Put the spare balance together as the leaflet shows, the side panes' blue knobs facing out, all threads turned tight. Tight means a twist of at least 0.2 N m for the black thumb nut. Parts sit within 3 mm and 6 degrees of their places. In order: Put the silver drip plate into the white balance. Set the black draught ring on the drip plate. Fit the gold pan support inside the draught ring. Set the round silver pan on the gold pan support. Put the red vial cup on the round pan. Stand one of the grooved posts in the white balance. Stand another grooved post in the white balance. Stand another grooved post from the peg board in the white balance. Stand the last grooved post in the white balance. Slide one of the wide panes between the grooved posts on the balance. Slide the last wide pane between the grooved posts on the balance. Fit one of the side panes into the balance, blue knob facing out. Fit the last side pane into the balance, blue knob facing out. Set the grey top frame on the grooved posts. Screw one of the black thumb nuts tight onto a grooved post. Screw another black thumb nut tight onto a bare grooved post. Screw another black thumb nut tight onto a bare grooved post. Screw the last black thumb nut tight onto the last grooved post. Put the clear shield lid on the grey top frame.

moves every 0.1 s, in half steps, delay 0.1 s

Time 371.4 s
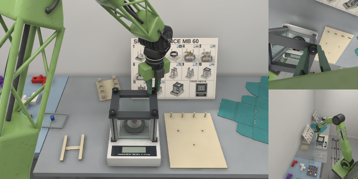C540 R518656429500600500589500546024e463519360

hold
R502500502500504500510
hold
hold
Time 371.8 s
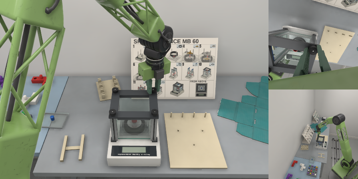C540 R519656429500600500590500543028e464519360

hold
hold
hold
R500486500
R500470500
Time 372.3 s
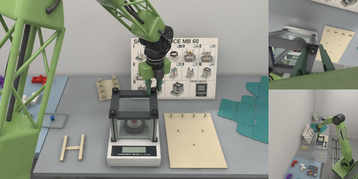C540 R519656429500600500591500542035e464519360

R498448498
R500436500
R500442500
R500462500
